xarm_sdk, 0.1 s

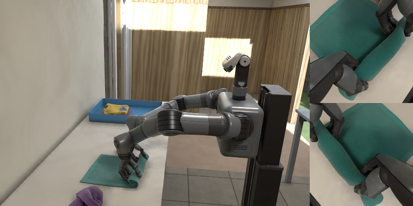R 522 -82 837, -66 3 -75, 73 25 -64, 14, tips 16 29 124, 25 60 125, 6 58 125, -13 53 121. L 523 87 836, -67 2 -74, -70 30 64, 15, tips 17 -31 124, 25 -62 124, 6 -63 125, -14 -63 121. Base. Camera 321 1264 1605, 10 -95 -30, -99 -11 3
right.set_servo_cartesian([522.1, -82.3, 837.1, -139.5, -10.9, 99.8])
right.set_gripper_position(126)
right.move_thumb(16.5, 28.5, 124.4)
right.move_index(24.7, 60.2, 124.8)
right.move_middle(5.6, 58.3, 124.5)
right.move_ring(-13.1, 53.0, 121.3)
left.set_servo_cartesian([523.4, 87.0, 836.3, 139.0, -10.8, -103.8])
left.set_gripper_position(135)
left.move_thumb(17.2, -30.8, 123.5)
left.move_index(24.9, -62.2, 124.1)
left.move_middle(5.6, -62.9, 124.7)
left.move_ring(-14.0, -62.8, 121.1)
base.move(0.0, 0.0, 0.0)

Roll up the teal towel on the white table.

right.set_servo_cartesian([521.4, -83.3, 837.4, -139.1, -10.9, 99.6])
right.set_gripper_position(0)
right.move_thumb(16.6, 32.1, 122.9)
right.move_index(24.8, 58.9, 124.0)
right.move_middle(5.6, 56.3, 124.5)
right.move_ring(-13.3, 53.1, 121.2)
left.set_servo_cartesian([522.6, 86.8, 836.4, 138.9, -10.7, -103.8])
left.set_gripper_position(128)
left.move_thumb(16.2, -31.8, 123.5)
left.move_index(24.9, -62.2, 125.1)
left.move_middle(5.6, -62.8, 124.7)
left.move_ring(-14.3, -62.8, 121.0)
base.move(0.1, 0.0, 0.0)
